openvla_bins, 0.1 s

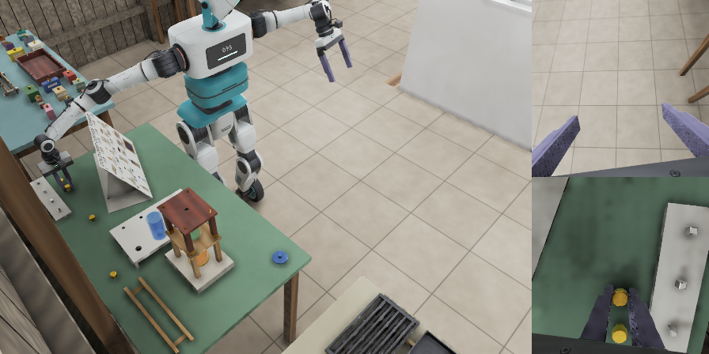R -887 44 1904, 3 70 72, -75 49 -44, 23. L 316 -444 1795, 41 82 39, -63 57 -53, 128. Base. Camera 2112, -3 -70 -72

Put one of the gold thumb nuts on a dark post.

131 122 116 130 126 125 0 128 128 128 128 128 128 255 128 128 128
